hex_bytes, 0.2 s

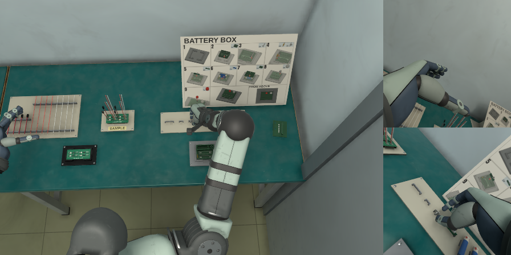R 10 1224 567, -21 98 -4, -28 -2 96, 6, tips 13 26 104, 13 53 105, 6 37 62, -8 34 55. L -454 892 403, 80 9 59, 58 13 -80, 81, tips 13 10 103, 18 -89 104, 3 -89 105, -11 -90 102. Base. Camera 1279, 0 92 40, 100 0 0

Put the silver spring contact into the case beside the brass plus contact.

7CD88789F7BA7CE9ECED2800800800800800800800800800800800800800800800800800800000800800800800800800800800800800800800800800800
